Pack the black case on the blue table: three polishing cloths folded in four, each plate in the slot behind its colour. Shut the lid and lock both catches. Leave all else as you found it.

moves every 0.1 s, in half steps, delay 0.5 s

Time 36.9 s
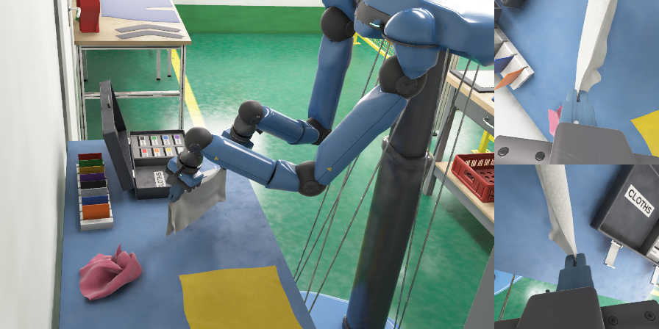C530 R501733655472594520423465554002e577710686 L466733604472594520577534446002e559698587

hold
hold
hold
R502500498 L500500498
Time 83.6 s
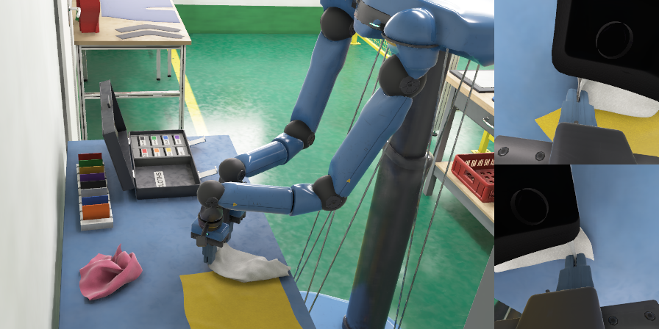C530 R506763601497600495408500540002e560704664 L495763575501600506592501460002e574705581

hold
hold
L500500500500500502500
hold
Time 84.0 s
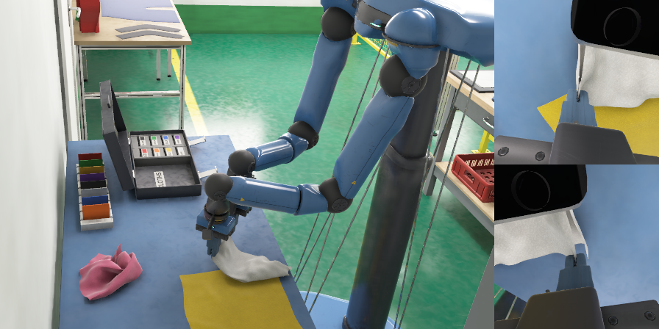C530 R508757600492600495409494540002e562705665 L497756575498600509592505460002e576706580

hold
hold
R500502502 L500502500
R498514502500500498500 L498514500
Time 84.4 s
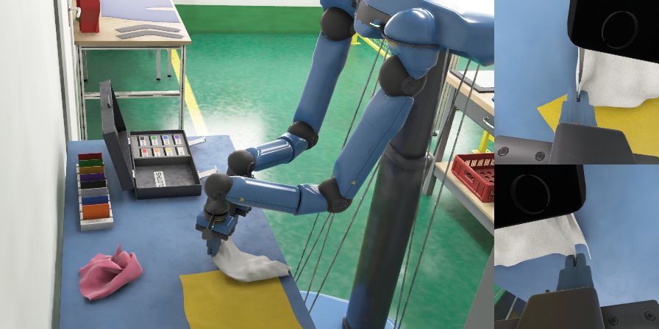C530 R508757600492600495409495540002e562705665 L497756575499600509592505460002e576706580

R495528503501500496500 L494526501497500497500
R493538505501500496500 L491536502495500497500
R493542505503500495500 L491540504494500499500
R493536505 L491536502496500499500
R493528503500500498500 L494528501
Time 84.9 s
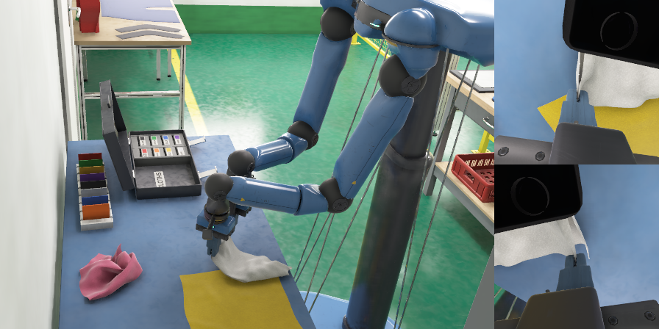C530 R508757600492600495409495540002e562705665 L497757575498600509592506460002e577706580

R498522502500500498500 L498520502498500500500
R500514502500500498500 L500512502
R500506502
L500500500
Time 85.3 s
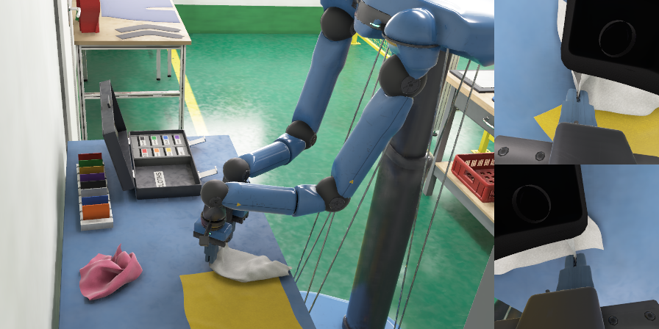C530 R506765601496600497408498540002e560704664 L495765575500600506592502460002e575705581

hold
hold
R495500503500500498527 L500500498502500498500
R488500506 L500500498507500495500
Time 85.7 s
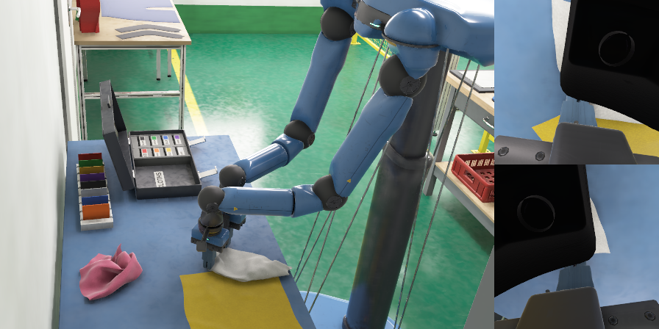C530 R505770601498600497408499540002e559703663 L494770576501600504592501460002e573704581

R487500503 L498500500509500496500
R490500498 L498498500509500496500
R489498495500500498500 L500498500507500495500
R484498496 L500500500505500497500
R482498496498500498500
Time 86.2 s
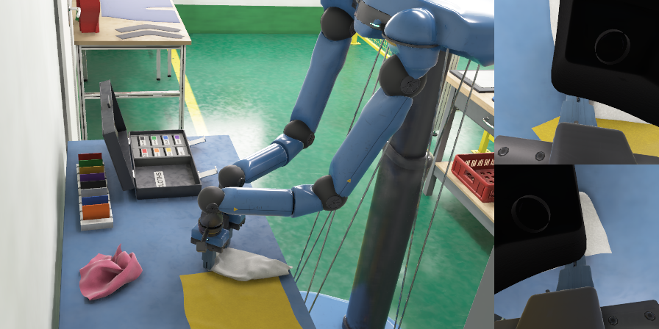C530 R505770601498600497408500540002e558703663 L494770576501600505592501460002e573704581

R485498494499500496500
R493500496
hold
R500504500 L502498500
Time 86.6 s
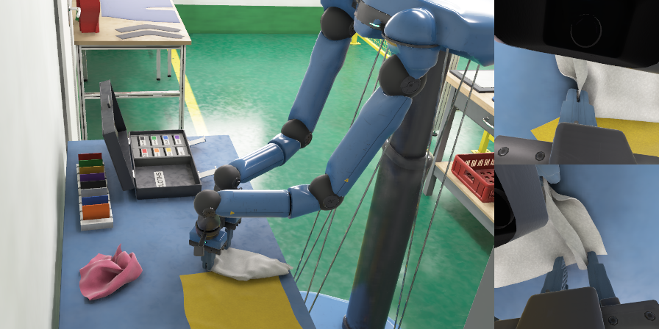C530 R502770601499600497408501540029e556702662 L494770576505599511592500460002e570703580

R500510500
R500510500
R502508500
hold
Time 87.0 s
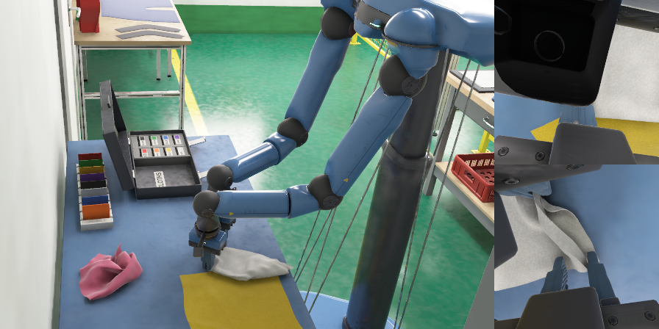C530 R499770600502600497408503540029e553700660 L494770576505599512592500460002e570703579

hold
R504508501500500500491
R506508499
R509508498500500498500
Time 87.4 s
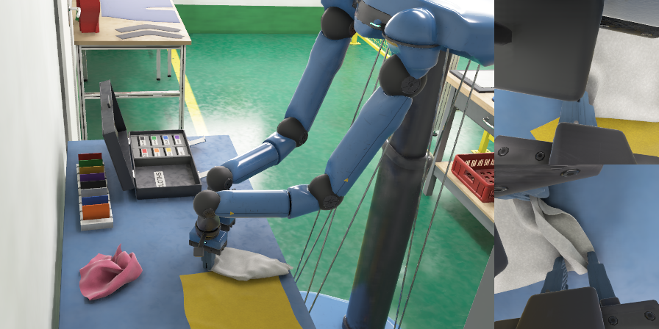C530 R499771600501600497408503540029e553700659 L494770576505599512592500460002e570703579

R511508498
R511508498500500498491
R511506498
R511506498500500500495
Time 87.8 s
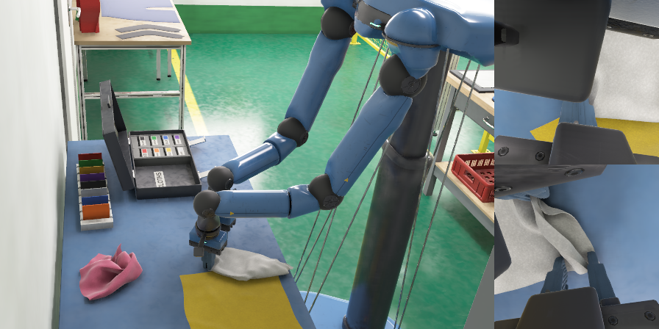C530 R499771600500600497409502540029e553700659 L494770576505599512592500460002e570703579

R511506498
R506506499500500498497
hold
R502506502500500500500
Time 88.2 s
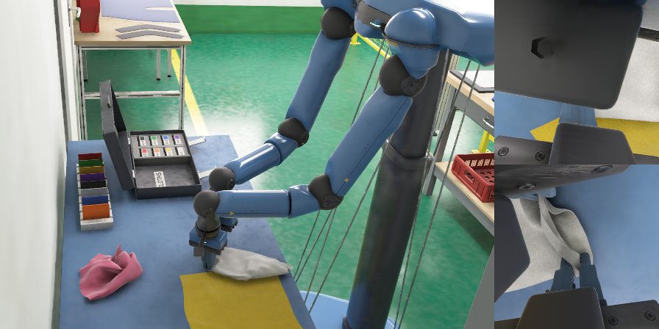C530 R501771599501600497409502540012e554700659 L494770576505599512592500460002e570703579

hold
R504506501500500500497
hold
R502506502500500498526 L500500500502500500525
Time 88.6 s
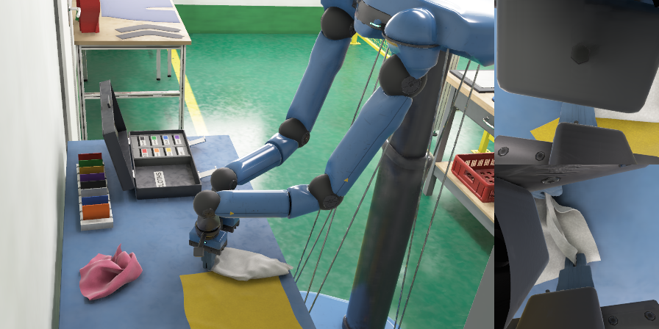C530 R502771599501600497409502540002e554701659 L494770576505599512592500460002e570703579

hold
L500500500500500500500
hold
hold
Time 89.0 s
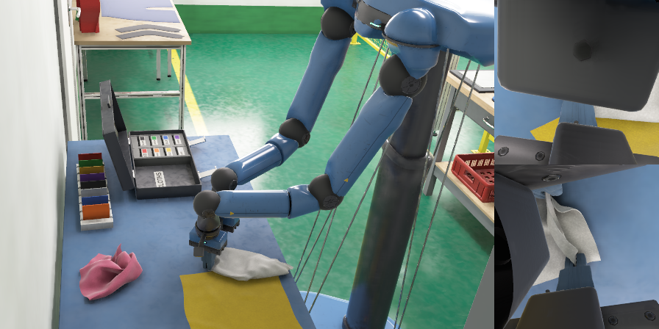C530 R502771599501600497408502540002e554701660 L494770576505599512592500460002e570703579

hold
hold
hold
R502504502 L498498500
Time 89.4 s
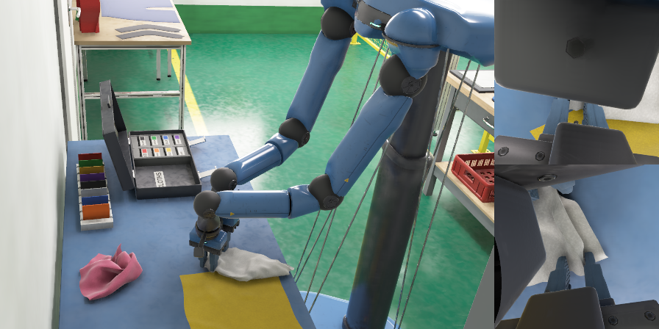C530 R502771599502600497408503540028e554701659 L494770576505599513592500460027e570703579

R502490502502500500500 L498480500493500503500
R502472502504500501500 L500460500484498507500
R501454506504500501500 L502454502482492506500
R502448517504500501500 L503458503485484505500
R506460538503500503500 L503472503491474504500
R507478559 L503488503498466502500
R507484567 L503494505500464500500
